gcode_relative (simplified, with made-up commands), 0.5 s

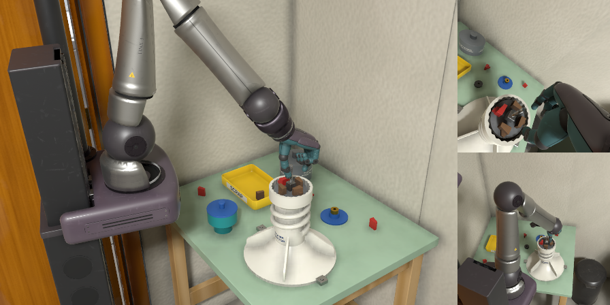R 444 -48 921, 0 -1 -100, 96 26 -1, 21, tips 15 21 124, 15 72 125, 6 44 74, -10 40 66, -22 39 59. Base. Camera -5 -1044 1577, 24 84 -48, 96 -29 -4

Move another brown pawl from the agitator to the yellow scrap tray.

G91 G1 X-0.3 Y-0.6 Z-28.8 A0.0 B0.0 C0.0 S21.3
